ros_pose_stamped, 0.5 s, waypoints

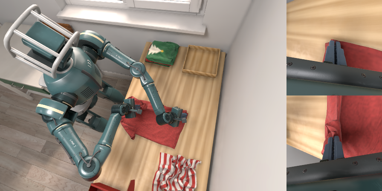R 350 1 85, 21 48 -85, 31 -86 -41, 2. L 639 38 30, 52 48 -71, -5 -81 -59, 3. Base. Camera 627 -311 1045, -25 37 -89, 94 29 -14
right_pose: {position: {x: 0.3501, y: 0.0006, z: 0.0853}, orientation: {x: -0.954, y: -0.127, z: -0.140, w: 0.234}}
right_gripper: {position: 0.0024}
left_pose: {position: {x: 0.6394, y: 0.0379, z: 0.0298}, orientation: {x: -0.918, y: 0.105, z: -0.248, w: 0.290}}
left_gripper: {position: 0.0025}
base: {forward: 0.0000, left: 0.0000, turn_left: 0.000}

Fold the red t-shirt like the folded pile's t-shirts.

right_pose: {position: {x: 0.3426, y: -0.0395, z: 0.0563}, orientation: {x: -0.950, y: -0.129, z: -0.125, w: 0.256}}
right_gripper: {position: 0.0010}
left_pose: {position: {x: 0.6391, y: 0.0377, z: 0.0298}, orientation: {x: -0.918, y: 0.106, z: -0.248, w: 0.291}}
left_gripper: {position: 0.0000}
base: {forward: -0.0001, left: 0.0000, turn_left: 0.000}
